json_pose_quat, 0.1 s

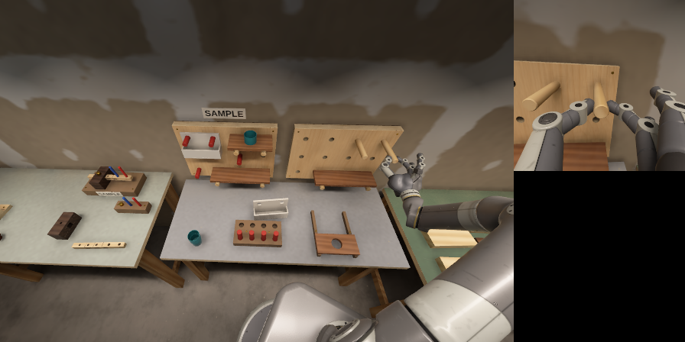R 822 -61 403, 93 38 1, 38 -93 0, 17, tips 0 -19 175, 30 95 176, 0 21 177, -30 95 176. Base. Head 28 50. Camera 8 193 1045, 57 30 -77, 47 -88 0
{"arm": {"position": [0.822, -0.061, 0.403], "rotation": [0.136, -0.689, -0.136, -0.699], "gripper": 0.017, "thumb": [0.000, -0.019, 0.175], "index": [0.030, 0.095, 0.176], "middle": [0.000, 0.021, 0.177], "ring": [-0.030, 0.095, 0.176]}, "base": [0.000, 0.000, 0.000], "head": [0.488, 0.874]}

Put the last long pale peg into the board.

{"arm": {"position": [0.827, -0.059, 0.403], "gripper": 0.003, "thumb": [0.000, -0.009, 0.171], "index": [0.030, 0.094, 0.176], "middle": [0.000, 0.003, 0.170]}}
